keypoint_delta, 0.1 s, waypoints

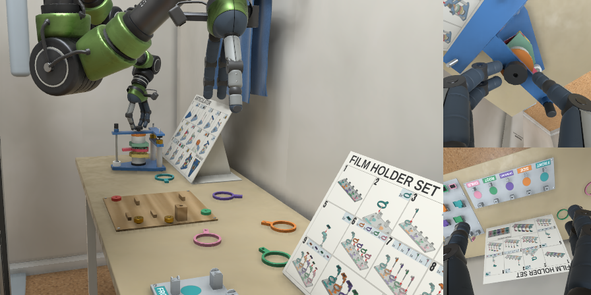R 6 79 723, -1 100 0, -21 -1 98, 126, tips 0 -75 146, 12 74 147, -12 74 147. L -307 315 1786, 0 100 3, -46 2 -89, 40, tips 0 29 146, 12 -28 147, -12 -28 146. Base. Camera 481, 1 22 98, 100 -3 0

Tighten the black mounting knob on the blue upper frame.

R499500499503501500502501500t500500500i500500500m500500500 L505498500541500497454501496t500499500i500500500m500501500 B500500500
